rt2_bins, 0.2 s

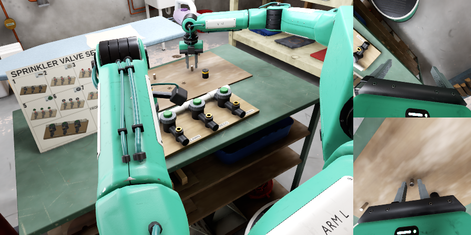R 670 -498 38, 1 0 -100, -95 -32 -1, 30. L 500 285 240, 0 0 -100, 0 100 0, 110. Base. Camera 255 620 629, 34 -72 -61, -93 -37 -8

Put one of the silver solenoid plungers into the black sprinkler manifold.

0 128 128 128 128 128 128 235 128 128 128 128 128 128 0 128 128 128
